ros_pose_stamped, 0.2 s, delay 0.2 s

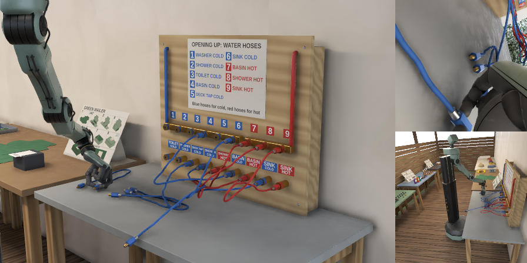R 309 383 8, -28 -41 -87, 83 -56 0, 5, tips 23 38 128, 25 71 130, 8 53 77, -14 51 68. Base. Camera 158 -1727 683, 27 94 -20, 96 -28 -1
pose: {position: {x: 0.3093, y: 0.3832, z: 0.0083}, orientation: {x: 0.853, y: 0.454, z: -0.226, w: 0.121}}
gripper: {position: 0.0046}
thumb: {thumb_x: 0.0225, thumb_y: 0.0380, thumb_z: 0.1284}
index: {index_x: 0.0250, index_y: 0.0705, index_z: 0.1301}
middle: {middle_x: 0.0082, middle_y: 0.0529, middle_z: 0.0768}
ring: {ring_x: -0.0136, ring_y: 0.0506, ring_z: 0.0683}
base: {forward: 0.0000, left: 0.0000, turn_left: 0.000}

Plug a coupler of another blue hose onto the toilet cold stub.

pose: {position: {x: 0.3393, y: 0.3749, z: 0.0429}, orientation: {x: 0.802, y: 0.539, z: -0.222, w: 0.132}}
gripper: {position: 0.0000}
thumb: {thumb_x: 0.0243, thumb_y: 0.0541, thumb_z: 0.1212}
index: {index_x: 0.0270, index_y: 0.0554, index_z: 0.1221}
middle: {middle_x: 0.0082, middle_y: 0.0543, middle_z: 0.0752}
ring: {ring_x: -0.0136, ring_y: 0.0516, ring_z: 0.0663}
base: {forward: 0.0000, left: 0.0000, turn_left: 0.001}
